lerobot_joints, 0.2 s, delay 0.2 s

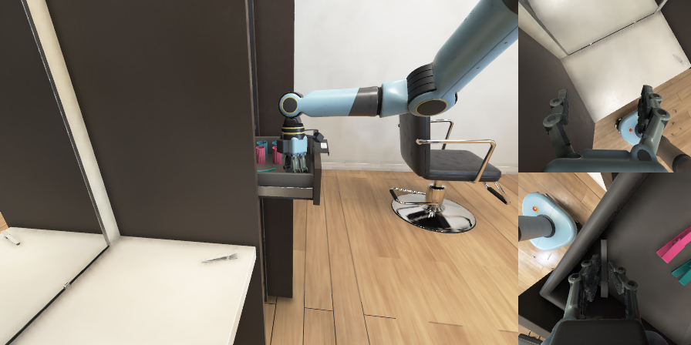R joints 6 42 78 51 -90 -50, 383 -499 883, -2 16 -99, 67 -73 -13, 10. L joints 41 7 85 25 -99 156, 639 224 1119, 43 -30 -85, -51 -86 4, 104. Torso joints 593. Camera 343 207 1244, 18 -89 -41, -98 -17 -5
{"right_j1.pos": 6.2, "right_j2.pos": 42.4, "right_j3.pos": 78.3, "right_j4.pos": 51.0, "right_j5.pos": -89.8, "right_j6.pos": -50.1, "right_grip.pos": 9, "left_j1.pos": 40.7, "left_j2.pos": 7.3, "left_j3.pos": 84.9, "left_j4.pos": 24.7, "left_j5.pos": -98.6, "left_j6.pos": 156.1, "left_grip.pos": 100, "t1.pos": 593.4}

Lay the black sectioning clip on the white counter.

{"right_j1.pos": 2.7, "right_j2.pos": 49.7, "right_j3.pos": 85.8, "right_j4.pos": 60.1, "right_j5.pos": -88.2, "right_j6.pos": -43.9, "right_grip.pos": 0, "left_j1.pos": 40.6, "left_j2.pos": 7.3, "left_j3.pos": 85.0, "left_j4.pos": 24.7, "left_j5.pos": -98.6, "left_j6.pos": 156.1, "left_grip.pos": 100, "t1.pos": 593.5}
